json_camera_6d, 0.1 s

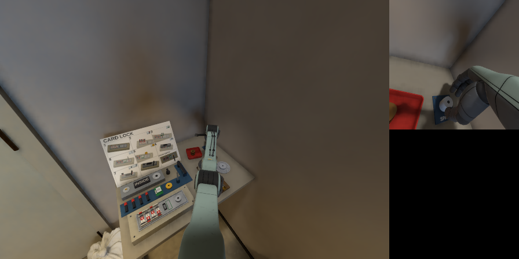R 106 103 1030, 1 77 64, 13 -64 76, 39, tips 19 27 149, 31 85 150, 8 85 150, -13 48 80. Base. Camera 1591, 0 -84 -54
{"arm": {"position": [0.106, 0.103, 1.030], "rotation": [-0.992, -0.074, 0.106, 0.129, -0.637, 0.760], "gripper": 0.039, "thumb": [0.019, 0.027, 0.149], "index": [0.031, 0.085, 0.150], "middle": [0.008, 0.085, 0.150], "ring": [-0.013, 0.048, 0.080]}, "base": [0.000, 0.000, 0.000]}

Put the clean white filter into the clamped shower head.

{"arm": {"position": [0.106, 0.107, 1.035], "rotation": [-0.992, -0.074, 0.106, 0.129, -0.637, 0.760], "gripper": 0.043, "thumb": [0.019, 0.024, 0.149], "index": [0.031, 0.089, 0.150], "middle": [0.008, 0.089, 0.150], "ring": [-0.013, 0.048, 0.080]}, "base": [0.000, 0.000, 0.000]}
